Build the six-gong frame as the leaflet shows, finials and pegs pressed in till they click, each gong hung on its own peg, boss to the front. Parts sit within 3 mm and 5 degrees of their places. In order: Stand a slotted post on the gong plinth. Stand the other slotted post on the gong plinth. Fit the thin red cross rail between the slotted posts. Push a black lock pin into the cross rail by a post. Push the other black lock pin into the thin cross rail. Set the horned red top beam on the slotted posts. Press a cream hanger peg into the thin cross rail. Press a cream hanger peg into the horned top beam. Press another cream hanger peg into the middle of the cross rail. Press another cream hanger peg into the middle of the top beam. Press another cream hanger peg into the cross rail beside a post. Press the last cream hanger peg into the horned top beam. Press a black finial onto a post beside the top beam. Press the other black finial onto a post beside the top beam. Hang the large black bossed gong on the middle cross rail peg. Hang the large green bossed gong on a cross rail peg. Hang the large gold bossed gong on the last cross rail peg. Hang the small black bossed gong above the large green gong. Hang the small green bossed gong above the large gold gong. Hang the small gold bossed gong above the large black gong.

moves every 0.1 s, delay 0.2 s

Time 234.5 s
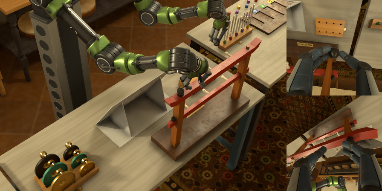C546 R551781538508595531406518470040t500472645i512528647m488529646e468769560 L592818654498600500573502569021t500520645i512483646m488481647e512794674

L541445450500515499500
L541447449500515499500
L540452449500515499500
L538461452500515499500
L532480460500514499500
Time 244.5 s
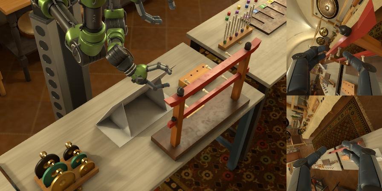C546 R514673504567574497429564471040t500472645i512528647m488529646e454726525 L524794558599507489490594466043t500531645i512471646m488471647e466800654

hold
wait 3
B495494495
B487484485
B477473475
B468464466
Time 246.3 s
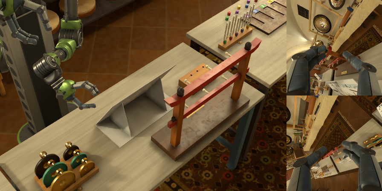C546 R424673476565574481424564489040t500472645i512528647m488529646e375725512 L448794526594507465482594470043t500531645i512471646m488471647e417802636

hold
R495498505
hold
hold
hold
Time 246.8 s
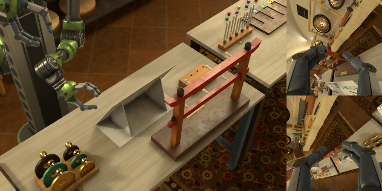C546 R427673476565574481424564489040t500472645i512528647m488529646e374725511 L450794526593507465482594470043t500531645i512471646m488471647e416802635

hold
hold
hold
hold
hold
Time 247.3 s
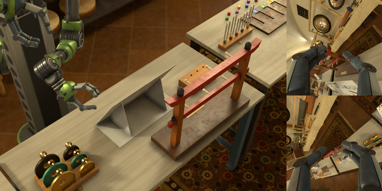C546 R427674475565574481424564489040t500472645i512528647m488529646e374725511 L450795525594507465482594470043t500531645i512471646m488471647e416802635

R498500503 L499500502
R500502503500500500500 L500502502
R501507503e481510494 L501507502e494500487
R502515503e481517494 L501514503e494508487
R502522503e481525494 L501522503e494516487
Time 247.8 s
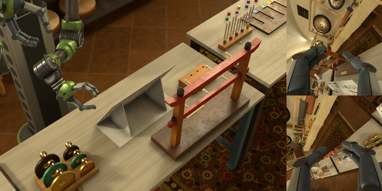C546 R426674475565574481424564489040t500472645i512528647m488529646e374725511 L449794526594507465482594470043t500531645i512471646m488471647e416802635

R501529502e481531494 L501529502e494520487
R501535502e481537495 L501535501e494522488
R501535502e481537495 L501535501e494523488
R501532502e481535495 L501533502e494523488
R501529503e482532494 L501530502e494523487
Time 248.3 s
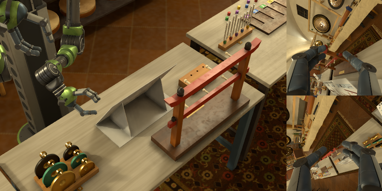C546 R426684475565574481424564489040t500472645i512528647m488529646e374734511 L449804526594507465482594470043t500531645i512471646m488471647e416809635

R501531503e482533495 L500531502e494523488
R501530503e482532495 L500530502e494523487
R501530502e482532495 L500530502e494523487
R501529502e482531494 L500529502e494523487
R501530502e482532495 L501530502e495523488
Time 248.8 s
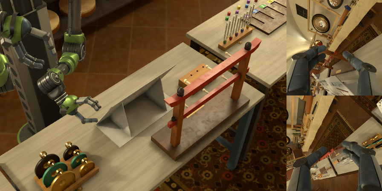C546 R426695476565574481424564489040t500472645i512528647m488529646e374746511 L449815526594507465482594470043t500531645i512471646m488471647e416821635

R501530502e482532495 L501530502e495522488
R501528503e482531495 L501529502e495522488
R501529503e482531495 L501529502e495522488
R501528503e483531495 L500529502e495522488
R501528502e483530495 L500528501e495522488
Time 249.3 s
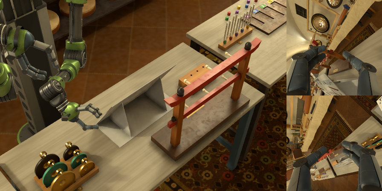C546 R426706475565574481424564489040t500472645i512528647m488529646e374758511 L449827526594507465482594470043t500531645i512471646m488471647e416832635

R501525502e483528494 L500526501e494522487
R501521502e483524494 L501521501e494520486
R501514502 L501514502e495513487
hold
hold
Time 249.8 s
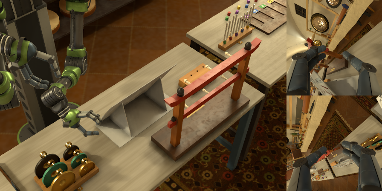C546 R426716476565574481424564489040t500472645i512528647m488529646e373768511 L449837526594507465482594470043t500531645i512471646m488471647e416843635

hold
hold
hold
L486504500497500503500
L470506498494501506500
L448509497489502510500
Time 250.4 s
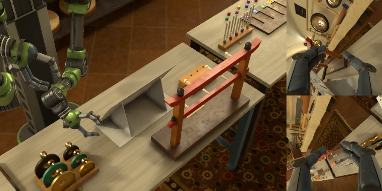C546 R426718475565574481424564489040t500472645i512528647m488529646e373770511 L449839526594507465482594470043t500531645i512471646m488471647e416846635

L431510497485503515500
L421511499482503518500
L416511500480504521500
L415511501478504523500
L415511501477505524500
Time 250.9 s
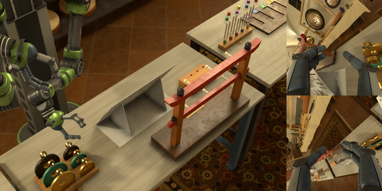C546 R426718475565574481424564489040t500472645i512528647m488529646e373770511 L427842524591516461466583456043t500531645i512471646m488471647e411846635

L415511500476505525500
L416512498475505525500
L422515494475505526500
L432518488475505526500
L456520482479505522500
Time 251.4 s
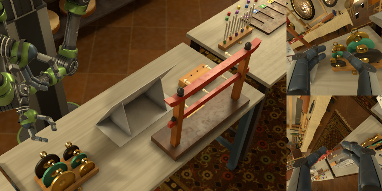C546 R426718476565574481424564489040t500472645i512528647m488529646e374770511 L393847523581529449441550436043t500531645i512471646m488471647e402845638

L481520477483504517500
L501517478489503511500
L510512483
L510507490
hold
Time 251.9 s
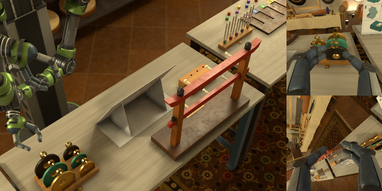C546 R426718475565574481424564489040t500472645i512528647m488529646e374770511 L380854514570534437430517431043t500531645i512471646m488471647e400845638

L504502499
hold
hold
hold
hold
hold
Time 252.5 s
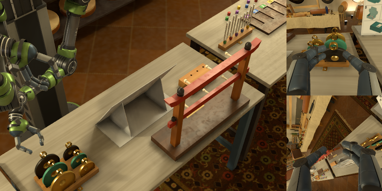C546 R426718476565574481424564489040t500472645i512528647m488529646e374770511 L382855512569534436429515431043t500531645i512471646m488471647e401845637

L500499502
L499498503
hold
L499499503
hold
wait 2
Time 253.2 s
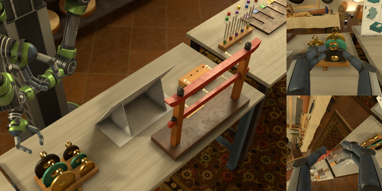C546 R426718476565574481424564489040t500472645i512528647m488529646e374770511 L381855512569534436429515431043t500531645i512471646m488471647e401845637

L503501500
L506502497
L510504494
L513506491
L515507489
L516507488500500501500
